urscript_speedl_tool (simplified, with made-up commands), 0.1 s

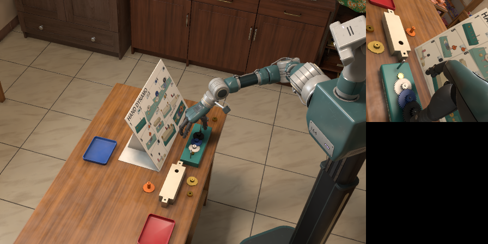R 129 1371 1339, 0 100 0, -89 0 -45, 93, tips 15 -6 125, 23 100 126, 6 103 125, -10 40 66, -21 39 60. Base. Camera 1481, 4 70 71, 100 -6 0

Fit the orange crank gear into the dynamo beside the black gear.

speedl(in_tool([0.080, 0.186, -0.004, 0.00, 0.00, 0.00]), a=5)
rq_move(63)
set_thumb([0.000, 0.000, 0.000])
set_index([-0.001, -0.015, 0.000])
set_middle([0.000, -0.028, 0.001])
set_ring([0.000, 0.000, 0.000])
set_little([0.000, 0.000, 0.000])
set_base([0.000, 0.000, 0.00])
